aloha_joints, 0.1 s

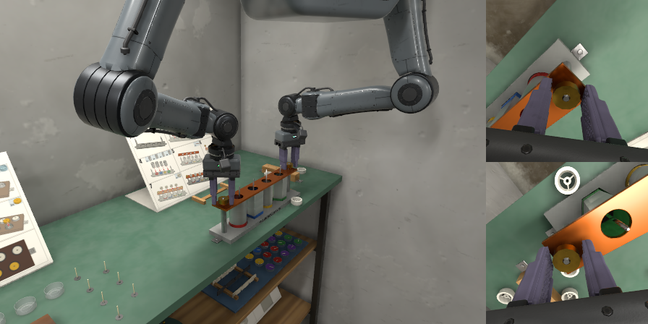R joints -24 9 -18 108 -1 -83 24, 265 -167 118, 0 -1 -100, 6 100 -1, 36. L joints -20 34 -39 115 -42 -73 57, 150 153 119, 0 0 -100, 55 84 0, 36. Torso joints 728. Base. Camera -549 508 521, 80 -48 -35, -51 -86 0
[-0.356, 0.598, -0.682, 2.015, -0.739, -1.280, 0.999, 0.39, -0.415, 0.154, -0.316, 1.893, -0.020, -1.455, 0.426, 0.39, 0.728, 0.000, 0.000, 0.000]

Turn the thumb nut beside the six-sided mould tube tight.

[-0.465, 0.537, -0.593, 2.032, -0.535, -1.311, 1.209, 0.39, -0.404, 0.166, -0.281, 1.888, -0.257, -1.450, 0.138, 0.39, 0.728, 0.000, 0.000, 0.000]
